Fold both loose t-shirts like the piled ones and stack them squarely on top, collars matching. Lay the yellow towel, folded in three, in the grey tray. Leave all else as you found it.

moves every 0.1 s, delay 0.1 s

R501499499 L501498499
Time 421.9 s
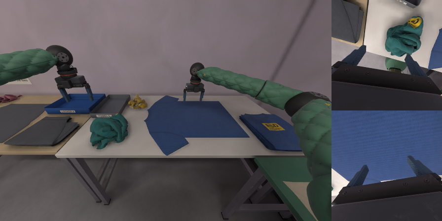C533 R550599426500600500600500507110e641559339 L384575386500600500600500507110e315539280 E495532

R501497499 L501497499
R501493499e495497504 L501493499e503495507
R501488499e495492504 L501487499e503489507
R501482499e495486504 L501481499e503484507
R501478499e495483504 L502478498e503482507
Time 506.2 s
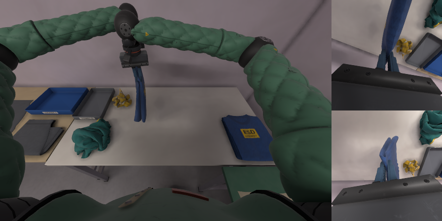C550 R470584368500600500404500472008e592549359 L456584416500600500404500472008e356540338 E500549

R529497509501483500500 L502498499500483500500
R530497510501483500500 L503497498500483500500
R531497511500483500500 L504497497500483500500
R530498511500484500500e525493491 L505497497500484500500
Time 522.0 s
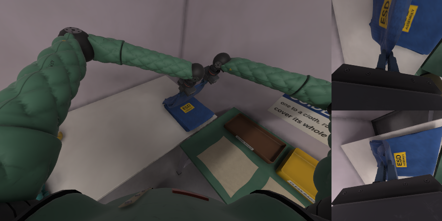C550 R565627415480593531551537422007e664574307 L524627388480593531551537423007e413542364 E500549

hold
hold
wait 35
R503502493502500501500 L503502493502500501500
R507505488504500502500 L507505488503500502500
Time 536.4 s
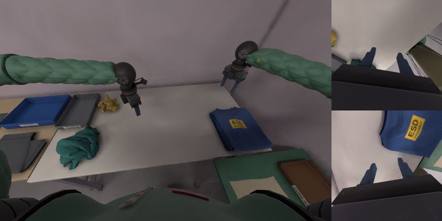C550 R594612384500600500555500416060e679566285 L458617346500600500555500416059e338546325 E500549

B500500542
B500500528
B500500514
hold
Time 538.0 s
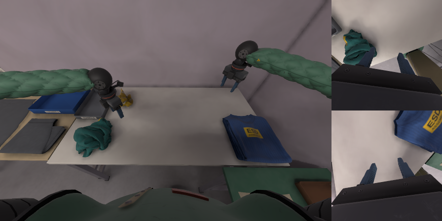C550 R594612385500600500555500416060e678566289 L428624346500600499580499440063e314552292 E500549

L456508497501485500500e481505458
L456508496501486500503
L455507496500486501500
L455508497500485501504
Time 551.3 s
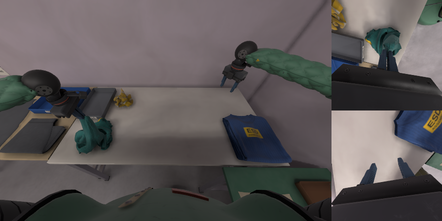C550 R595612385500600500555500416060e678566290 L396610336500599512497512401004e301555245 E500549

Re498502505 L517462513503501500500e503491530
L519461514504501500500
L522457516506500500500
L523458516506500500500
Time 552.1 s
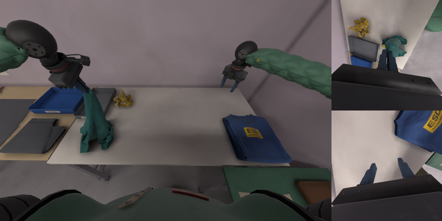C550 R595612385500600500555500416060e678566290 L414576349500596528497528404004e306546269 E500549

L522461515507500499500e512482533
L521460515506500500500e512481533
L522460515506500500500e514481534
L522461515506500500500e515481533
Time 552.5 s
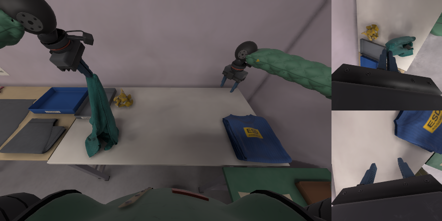C550 R595612385500600500555500416060e678566290 L422563355500594534497534406004e311538281 E500549

L522460515507500500500e515481531
L521460514507501500500e516481529
L520461514507500500500e517481528
L521460515507500500500e518479528
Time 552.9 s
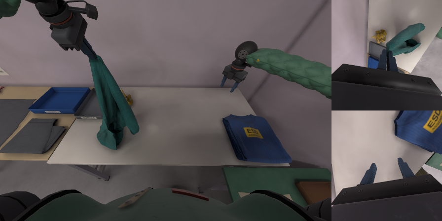C550 R594612385500600500555500416060e678566290 L432544362501590544497544410004e317529292 E500549

L521461514507500500500
L521459512507500499500
L520456510507500499500
L519455509507500500500
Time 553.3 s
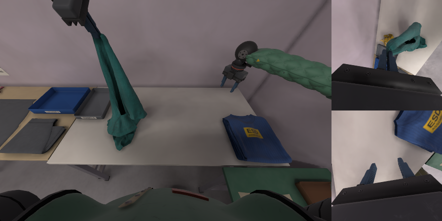C550 R594612385500600500555500416060e678566289 L440530366501586551497551414004e325521301 E500549

L519456508508500500500e520477519
L519456509508500500500e520477517
L519455508508500500500e521477517
L519455509507500499500e521479517
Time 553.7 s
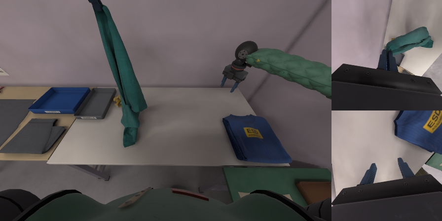C550 R594612385500600500555500416060e678566289 L448512370501581559497559419004e333510307 E500549

L519455509507500499500e521479516
L518457508508500500500e522480515
L518456508508500500500e522480514
L518456508508501500500e522480513
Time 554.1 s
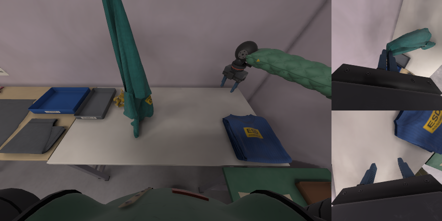C550 R594612385500600500555500416060e677566289 L457492375501574568498568426004e341500312 E500549

L518455508508501500500e523480512
L518455508508500500500e523480511
L519456508508500499500e525480511
L519455508508500499500e525480511
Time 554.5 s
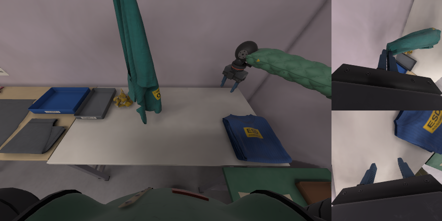C550 R594612385500600500555500416060e677566289 L464476378502567574497574433004e351490315 E500549

L517458508507500500500e524482510
L509472504505500500500
L502489500
hold
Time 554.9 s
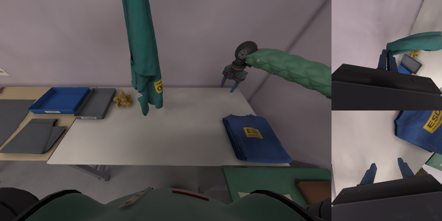C550 R594612385500600500555500416060e677566289 L469465381502562578497578438004e356485316 E500549

hold
hold
hold
L499499498
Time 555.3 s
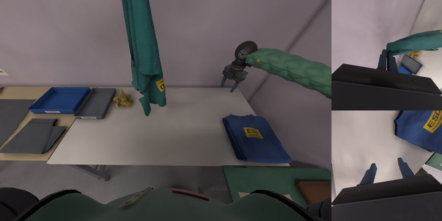C550 R594612385500600500555500416060e678566289 L469465381502562578498578438004e357485316 E500549

hold
hold
hold
hold
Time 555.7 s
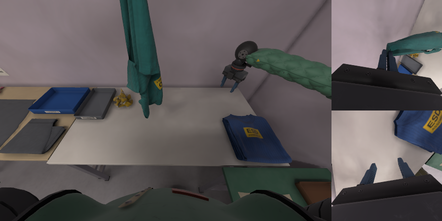C550 R594612385500600500555500416060e677566289 L469465381502562578497578438004e356485316 E500549

E500497
E505480
E512451
E519425
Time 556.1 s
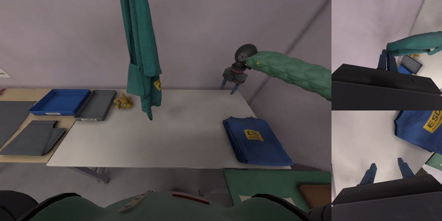C544 R598615381500600500552500415060e679568284 L473468381504562578496578438004e359487319 E502543

E521415
E518429
hold
hold
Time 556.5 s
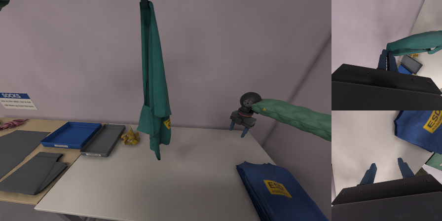C528 R609621372500600500546500411060e682574269 L484474381510562578491578438004e365494328 E505527

hold
hold
hold
hold
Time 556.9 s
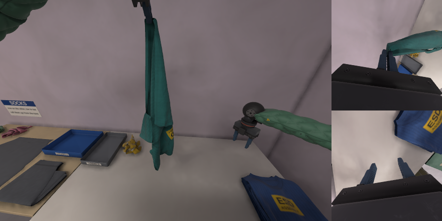C527 R610621372500600500546500411060e682575268 L485474381510562577491578438004e366494328 E506526

hold
hold
hold
hold
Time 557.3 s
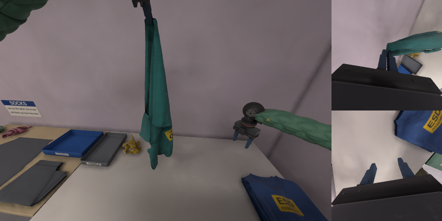C527 R610621372500600500546500411060e682575268 L485474381510562577491578438004e366494328 E506526

hold
hold
hold
hold
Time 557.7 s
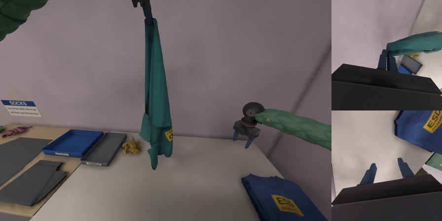C527 R610621372500600500546500411060e682575268 L485474381510562577491578438004e366494328 E506526

hold
hold
hold
hold
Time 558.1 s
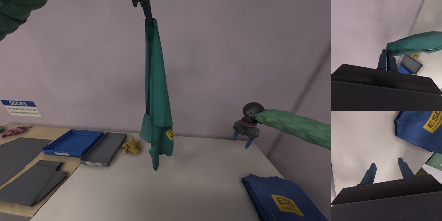C527 R610621372500600500546500411060e682575268 L485474381510562577491578438004e366494328 E506526

hold
hold
hold
hold
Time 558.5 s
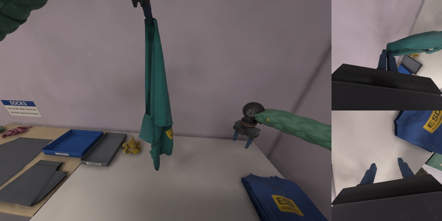C527 R610621372500600500546500411060e682575268 L485474381510562577491578438004e366494328 E506526

hold
hold
hold
hold
hold
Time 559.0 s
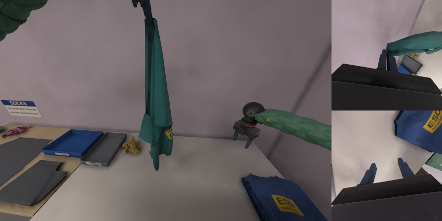C527 R610621372500600500546500411060e682575268 L485474381510562577491578438004e366494328 E506526

hold
hold
hold
hold
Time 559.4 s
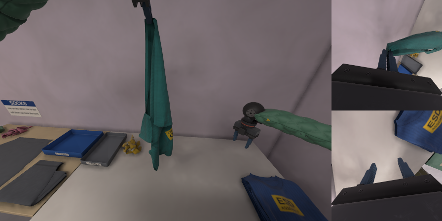C527 R610621372500600500546500411060e682575268 L485474381510562577491578438004e366494328 E506526

hold
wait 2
R489501499503503505495
R479504500507506510490
R474505500509508513500
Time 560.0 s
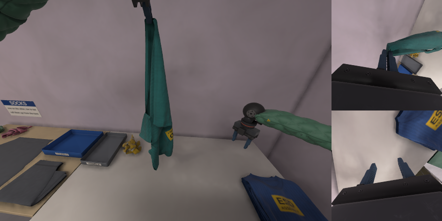C527 R606623372494600505542507409050e683576266 L485475381510562577491578438004e366494328 E506526

R473505500509508513495
R474505500508508513500
R474504500508508513500
R474503499508508514500
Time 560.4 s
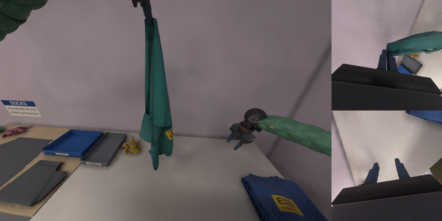C527 R594625373475595521526527407045e684579262 L485474381510562577491578438004e366494329 E506526

R474502498507507515500
R474500497505507516500
R474500497505507516500
R474500497505507516500
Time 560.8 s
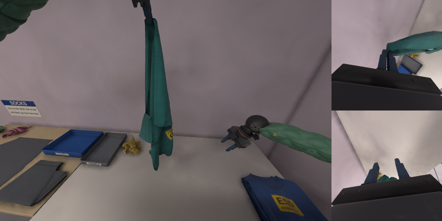C527 R585626372460586530511537408045e685582257 L485474381510562577491578438004e366494329 E506526

R474500497505507516500e501506494
R474498495504507517500
R476496494503506518500
R476496493502506518500
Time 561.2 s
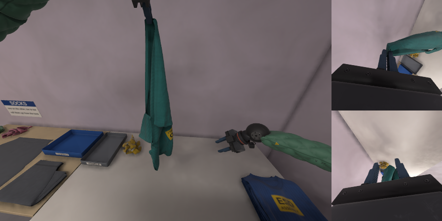C527 R574626371442570541490543411045e686584252 L485475381510562577491578438004e366494329 E506526

R476495494502506518500
R476495494502505518500
R477495493501505519500
R480495493501504517500
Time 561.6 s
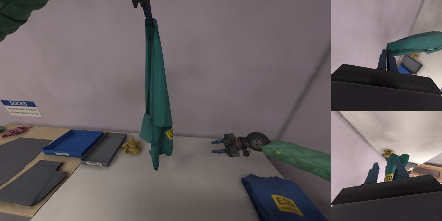C527 R564625369429552547472540413045e687588249 L485475381510562577491578438004e366494329 E506526

R483494493500504516500
R484493493499503515500
R484493492499502515500
R483493492500502515500
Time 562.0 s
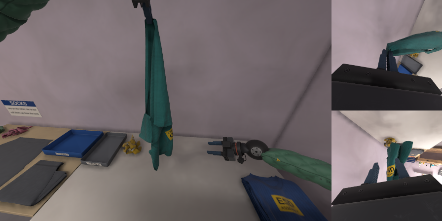C527 R558623367421536550460532414045e686591247 L485475381510562577491578438004e366494329 E506526

R484493492500503515500
R484493493499503515500
R484493493499502515500
R485493492499502515500e493529498
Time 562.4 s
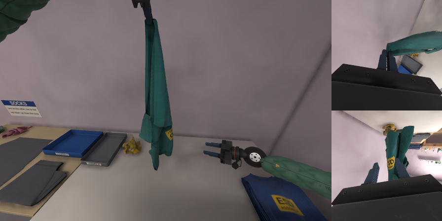C527 R552620364417519553451522416045e685597245 L485475381510562577491578438004e366494329 E506526

R487492491498501515500e491535494
R488491491498501515500e488543491
R488491491498501516500e485549489 L498498498
R489492491498501516500e482551488
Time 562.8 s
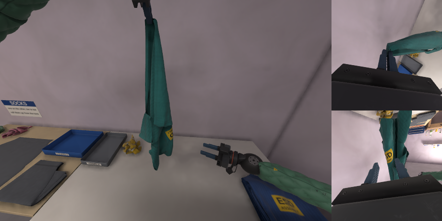C527 R548617361416502554446508416045e682611241 L485474381510562577491578438004e366494329 E506526

R489492491498501516500e478556486
R489492491499501516500e473559485
R489491491499501516500e470558484
R490491490498500517500e466558483
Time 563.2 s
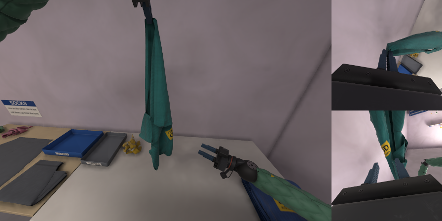C527 R544615358418486555445496417045e672633234 L485474381510562577491578438004e366494329 E506526

R492491490498499516500e464555482
R492491489498499517500e461554482
R493491490498499516500e460550483
R493492490498499516500e459547484
